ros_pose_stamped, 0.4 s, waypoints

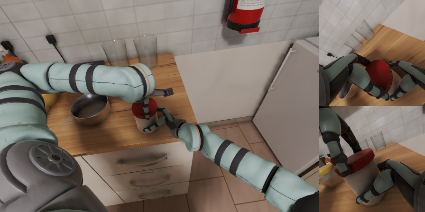R 377 351 34, -48 81 -34, 86 51 0, 73, tips 13 -7 104, 18 79 106, 4 79 106. L 375 355 104, 0 -1 -100, -60 -80 1, 81, tips 14 11 103, 17 -83 105, 3 -81 105. Camera 130 55 500, 50 47 -72, 61 -78 -8
right_pose: {position: {x: 0.3771, y: 0.3505, z: 0.0336}, orientation: {x: -0.403, y: -0.713, z: -0.284, w: 0.499}}
right_gripper: {position: 0.0732}
right_thumb: {thumb_x: 0.0129, thumb_y: -0.0070, thumb_z: 0.1042}
right_index: {index_x: 0.0178, index_y: 0.0788, index_z: 0.1063}
right_middle: {middle_x: 0.0036, middle_y: 0.0788, middle_z: 0.1058}
left_pose: {position: {x: 0.3749, y: 0.3554, z: 0.1044}, orientation: {x: 0.948, y: -0.317, z: 0.002, w: 0.004}}
left_gripper: {position: 0.0806}
left_thumb: {thumb_x: 0.0140, thumb_y: 0.0115, thumb_z: 0.1027}
left_index: {index_x: 0.0169, index_y: -0.0834, index_z: 0.1055}
left_middle: {middle_x: 0.0028, middle_y: -0.0815, middle_z: 0.1050}

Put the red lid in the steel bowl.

right_pose: {position: {x: 0.3767, y: 0.3509, z: 0.0332}, orientation: {x: -0.403, y: -0.714, z: -0.283, w: 0.498}}
right_gripper: {position: 0.0581}
right_thumb: {thumb_x: 0.0132, thumb_y: 0.0150, thumb_z: 0.1071}
right_index: {index_x: 0.0166, index_y: 0.0628, index_z: 0.1071}
right_middle: {middle_x: 0.0032, middle_y: 0.0650, middle_z: 0.1038}
left_pose: {position: {x: 0.3748, y: 0.3556, z: 0.1106}, orientation: {x: 0.942, y: -0.336, z: 0.001, w: 0.004}}
left_gripper: {position: 0.0660}
left_thumb: {thumb_x: 0.0130, thumb_y: -0.0008, thumb_z: 0.1047}
left_index: {index_x: 0.0163, index_y: -0.0732, index_z: 0.1073}
left_middle: {middle_x: 0.0037, middle_y: -0.0751, middle_z: 0.1050}
